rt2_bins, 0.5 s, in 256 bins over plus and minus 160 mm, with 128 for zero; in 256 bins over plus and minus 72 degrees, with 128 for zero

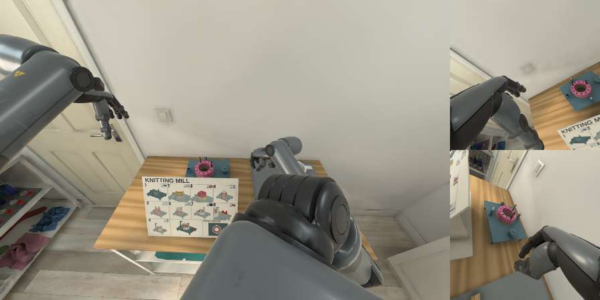R 221 -575 1029, 0 -2 -100, 96 -28 1, 0, tips 24 35 124, 25 58 124, 6 44 75, -13 41 67. L 603 -233 1331, 0 1 -100, -65 76 0, 96, tips 17 13 122, 29 -106 123, 6 -107 125, -18 -107 121. Base. Head -58 42. Camera 94 -71 1588, 39 -63 -67, -85 -53 0

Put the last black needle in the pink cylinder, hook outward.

0 40 144 73 128 128 186 255 128 128 128 128 128 128 128 128 128 128 128 128 128 128 128 128 128 128 0 128 128 128 128 128 128 128 128 128 128 128 128 128 128 128 128 128
